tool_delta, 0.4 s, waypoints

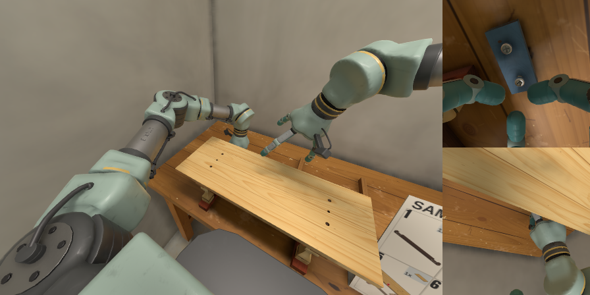R 195 285 353, -19 92 35, -83 -34 45, 142, tips 0 -82 147, 71 41 146, -71 41 147. L 76 520 517, -4 100 -6, 36 7 93, 24, tips 0 20 133, 17 -10 132, -17 -10 132. Base. Head 32 40. Camera 575, 0 65 76, 100 0 0

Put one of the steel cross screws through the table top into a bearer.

R500500500i500500500m500500500 L500503534500500502501t500500500i500500500m500500500 B500500500
